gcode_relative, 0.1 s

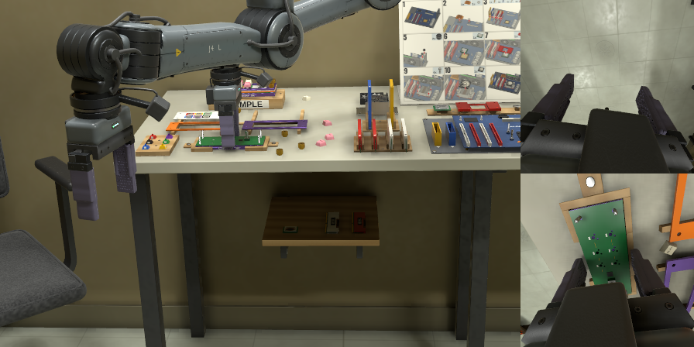R 293 -81 23, -1 0 -100, 27 -96 0, 68. L 166 627 169, 0 0 -100, 0 -100 0, 94. Base. Camera -470 1595 616, 36 -87 -35, -93 -37 -5

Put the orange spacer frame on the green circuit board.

T1 G91 G1 X2.5 Y-1.5 Z11.0 A0.0 B0.0 C0.0 S70.8
